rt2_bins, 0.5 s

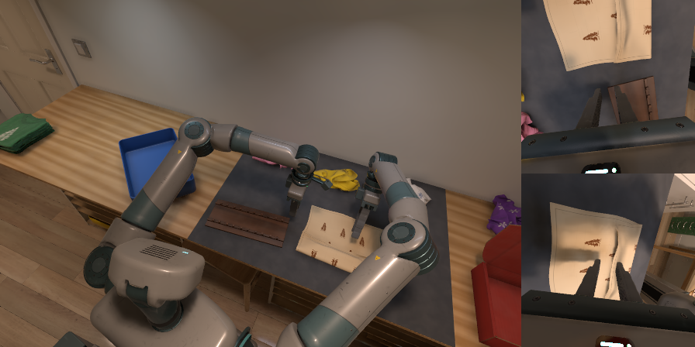R 624 -288 964, -50 -7 -86, -85 -12 51, 34. L 582 -64 978, -1 1 -100, -99 -15 1, 29. Base. Camera -1 -242 1820, 59 33 -74, 52 -85 3

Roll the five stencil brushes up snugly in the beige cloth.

0 162 109 128 135 80 127 187 164 100 123 127 129 128 192 128 128 128
